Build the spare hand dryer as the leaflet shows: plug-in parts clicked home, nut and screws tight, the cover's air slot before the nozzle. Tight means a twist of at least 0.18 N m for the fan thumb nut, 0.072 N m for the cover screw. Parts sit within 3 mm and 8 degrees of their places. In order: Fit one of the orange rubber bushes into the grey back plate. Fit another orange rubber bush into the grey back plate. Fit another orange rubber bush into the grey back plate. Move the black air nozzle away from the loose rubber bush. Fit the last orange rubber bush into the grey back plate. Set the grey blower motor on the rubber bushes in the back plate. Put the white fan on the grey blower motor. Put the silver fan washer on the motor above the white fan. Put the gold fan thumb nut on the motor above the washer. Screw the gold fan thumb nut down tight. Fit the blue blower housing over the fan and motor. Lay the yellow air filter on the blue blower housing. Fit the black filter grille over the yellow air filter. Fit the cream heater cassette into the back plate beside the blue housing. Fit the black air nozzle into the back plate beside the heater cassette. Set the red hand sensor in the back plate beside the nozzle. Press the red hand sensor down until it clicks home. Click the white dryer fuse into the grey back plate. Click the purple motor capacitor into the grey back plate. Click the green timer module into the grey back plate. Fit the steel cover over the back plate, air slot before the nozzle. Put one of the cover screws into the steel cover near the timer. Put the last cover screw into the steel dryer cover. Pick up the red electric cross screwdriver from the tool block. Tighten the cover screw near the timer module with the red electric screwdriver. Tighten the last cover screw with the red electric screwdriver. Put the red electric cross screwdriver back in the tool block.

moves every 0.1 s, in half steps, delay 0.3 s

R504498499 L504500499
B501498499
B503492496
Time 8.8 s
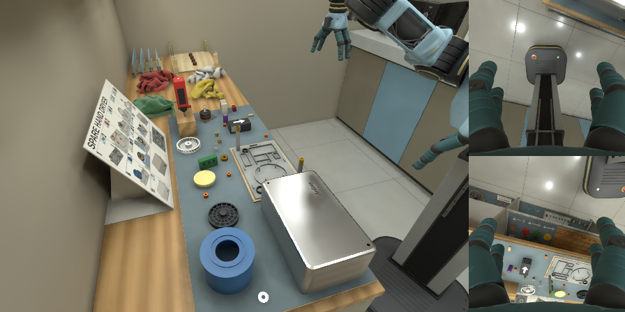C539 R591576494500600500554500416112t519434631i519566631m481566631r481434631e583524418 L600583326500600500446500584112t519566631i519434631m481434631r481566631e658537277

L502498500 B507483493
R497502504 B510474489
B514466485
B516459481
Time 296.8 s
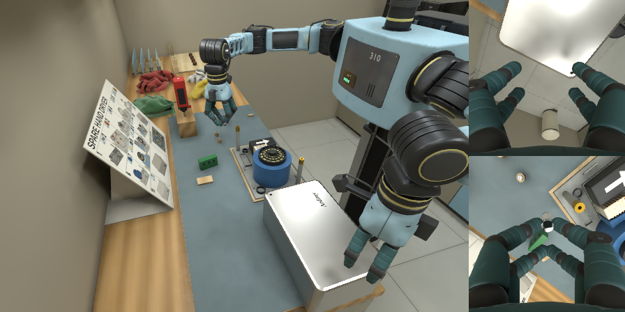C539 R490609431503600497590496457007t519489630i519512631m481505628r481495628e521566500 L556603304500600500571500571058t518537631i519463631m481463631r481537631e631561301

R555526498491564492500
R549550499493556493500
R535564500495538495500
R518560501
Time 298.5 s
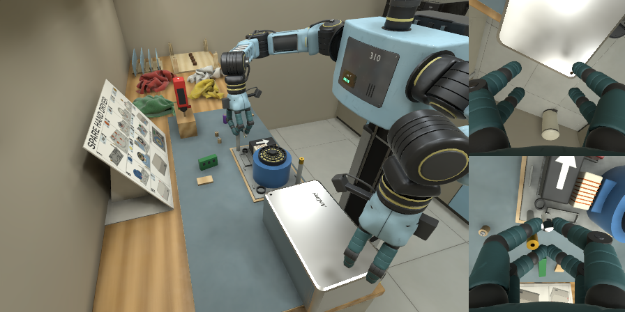C539 R504622429506599485549483415007t519489630i519512631m481505628r481495628e525573510 L556603304500600500571500571058t518537631i519463631m481463631r481537631e631561301

R502540502
hold
R502506502
hold
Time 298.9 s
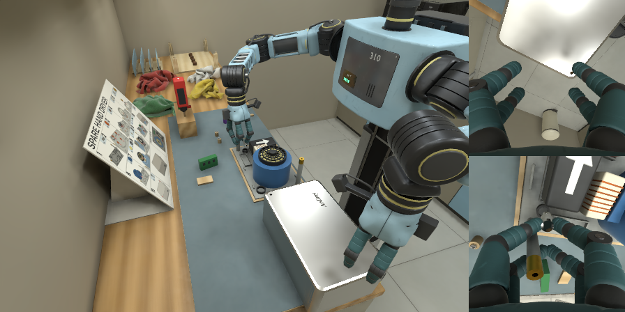C539 R504631429507599485549483415007t519489630i519512631m481505628r481495628e526576510 L556603304500600500571500571058t518537631i519463631m481463631r481537631e631561301

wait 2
R502504500
R502508500500502500500
R502510500
R500510502
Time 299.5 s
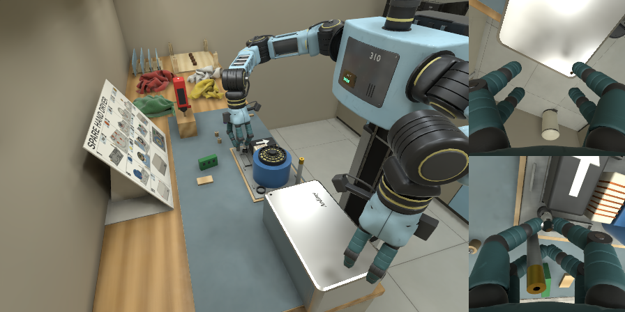C539 R504633429506599484549483415007t519489630i519512631m481505628r481495628e526577510 L556603304500600500571500571058t518537631i519463631m481463631r481537631e631561301

R499508504
R499504504502500500500
R501502504506500501500
R502504500512500502500
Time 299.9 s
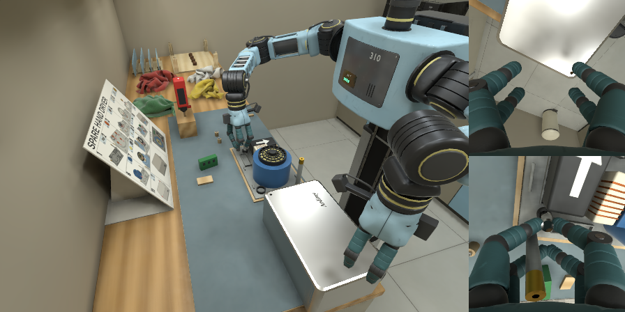C539 R504634429506599485549483414007t519489630i519512631m481505628r481495628e526578510 L556603304500600500571500571058t518537631i519463631m481463631r481537631e631561301

R503506496517500505500
R503508494519500506500
R503508496
hold
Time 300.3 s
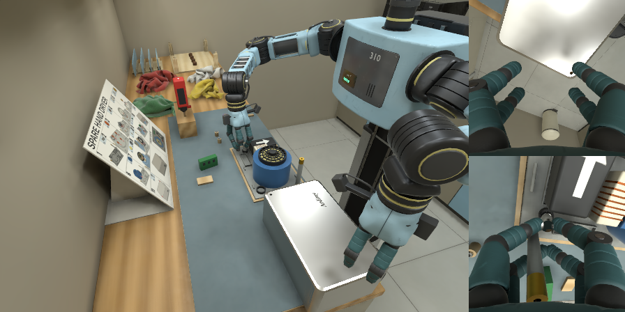C539 R504635429506599487549486414007t519489630i519512631m481505628r481495628e526578509 L556603304500600500571500571058t518537631i519463631m481463631r481537631e631561301

hold
hold
R502510502
R502516502i500470482
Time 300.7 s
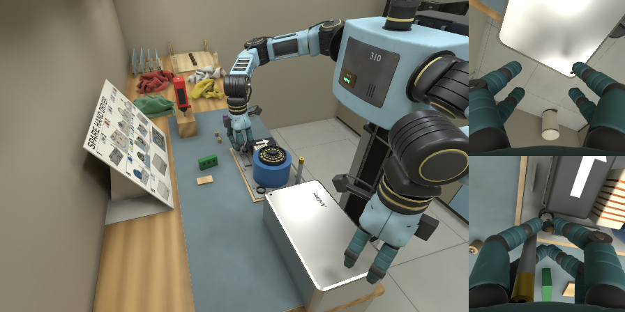C539 R504635429504600496549494413007t519489630i519512631m481505628r481495628e524577504 L556603304500600500571500571058t518537631i519463631m481463631r481537631e631561301

R502522502
R504526503
R504524503m500480488
R502516502
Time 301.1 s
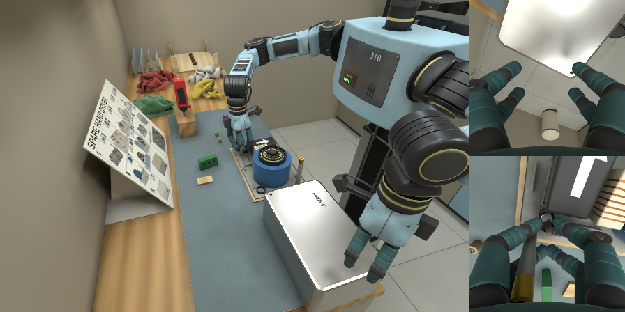C539 R504636429504600496549494413007t519489630i519512631m481505628r481495628e524577504 L556603304500600500571500571058t518537631i519463631m481463631r481537631e631561301

R502510502t500520490m500478487r500521487
R502504502i500469482m500477486r500522486
Rt500521489i500469481m500477485r500523485
R502504502500500502500i500468481
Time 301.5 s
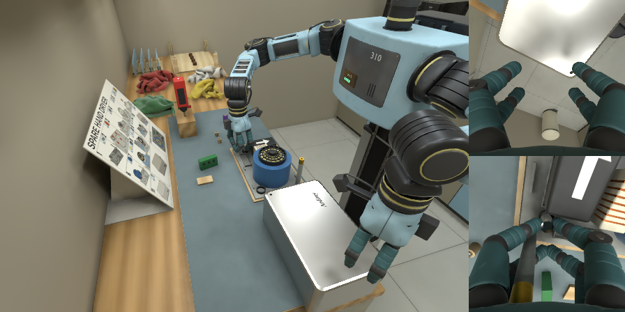C539 R504637429504600496549494413007t519489630i519512630m481505628r481495628e524578504 L556603304500600500571500571058t518537631i519463631m481463631r481537631e631561301

hold
hold
R502502502t500516492i500475486m500482489r500518489
R502498502t500506498i500491497m500494497r500506497
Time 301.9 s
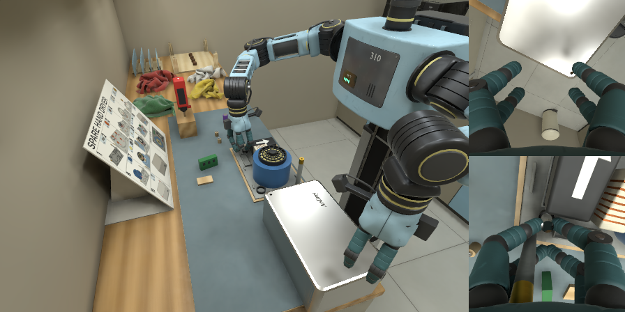C539 R504637429504600496549495413007t519489630i519512631m481505628r481495628e524578504 L556603304500600500571500571058t518537631i519463631m481463631r481537631e631561301

Rt500499500i500501500m500501500r500499500
Rt500497500i500503500m500503500r500497500
Rt500497500i500503500m500503500r500497500
hold
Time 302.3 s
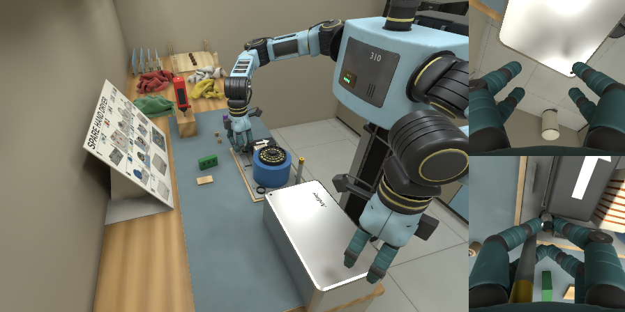C539 R504637429504600496549495413008t519489630i519513631m481505628r481495628e524578504 L556603304500600500571500571058t518537631i519463631m481463631r481537631e631561301

hold
Rt500499500m500505501r500495501
Rt500498501i500501500m500506502r500494502
Rm500507502r500493502
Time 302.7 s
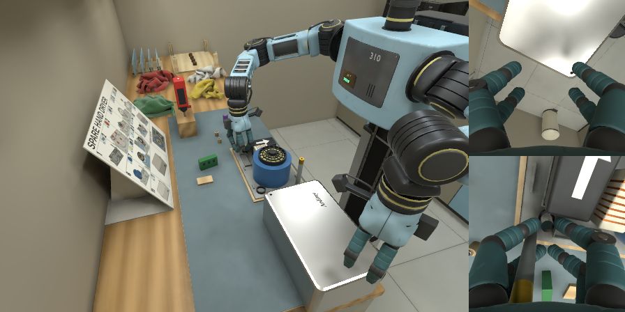C539 R504637429503600496549495413015t519485630i519516631m481509628r481491628e524578504 L556603304500600500571500571058t518537631i519463631m481463631r481537631e631561301

Rm500505502r500495502
Rt500499500
R502486502m500502501
R502464502
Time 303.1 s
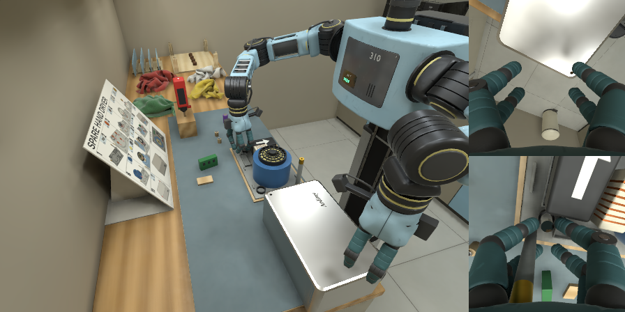C539 R504637429503600496549495413017t519484631i519517631m481514630r481486630e524578504 L556603304500600500571500571058t518537631i519463631m481463631r481537631e631561301

R502430502t500492500i500508500m500508500r500492500
R499400506500498500500m500508500e491454502
R496382520500496502500r500493500
R488380543499490504500
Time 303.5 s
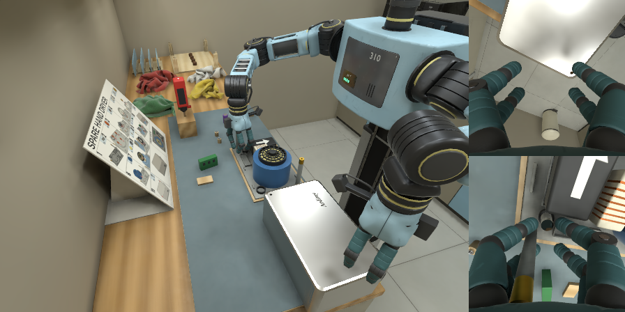C539 R504635429503600496549495413018t519483631i519517631m481517631r481483631e524577504 L556603304500600500571500571058t518537631i519463631m481463631r481537631e631561301

R481398572499484506500
R471424600497478507500
R465454620496474511500
R461482631494470511500
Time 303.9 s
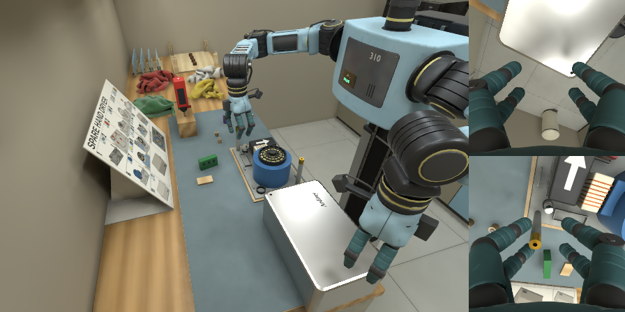C539 R503618431502600496551495414034t519475631i519525631m481524631r481476631e523570507 L556604304500600500571500571058t518537631i519463631m481463631r481537631e631561301

R461506633494470513500
R461524633494470513500
R462540629495472513500
R463554623496472511500
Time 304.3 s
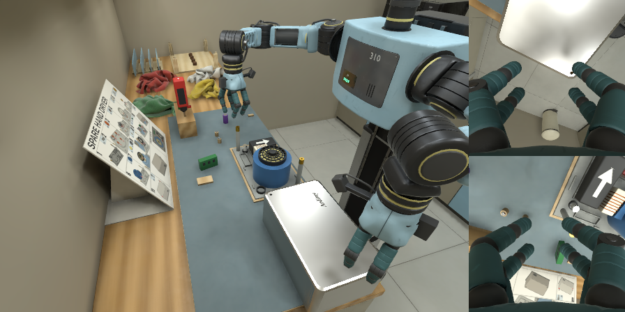C539 R498609448497600493562496422034t519475631i519525631m481525631r481475631e530566521 L556603304500600500571500571058t518537631i519463631m481463631r481537631e631561301

R467568614494474509500
R471580602494476509500
R479580581495482507500
R486574552
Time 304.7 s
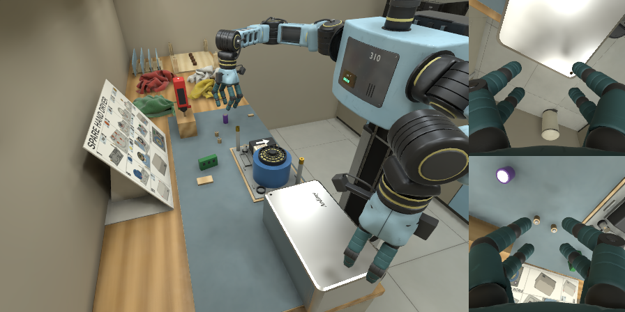C539 R491614468492599488574498433034t519475631i519525631m481525631r481475631e543566535 L556603304500600500571500571058t518537631i519463631m481463631r481537631e631561301

R493554527499494504500
R498532510
R501512504
hold
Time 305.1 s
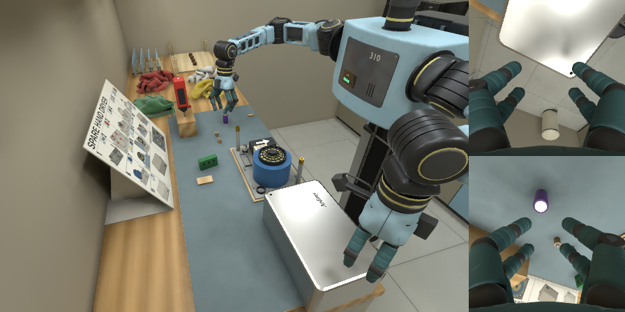C539 R487627482490598484582499442034t519475631i519525631m481525631r481475631e551567541 L556603304500600500571500571058t518537631i519463631m481463631r481537631e631561301

hold
hold
R502500500
hold
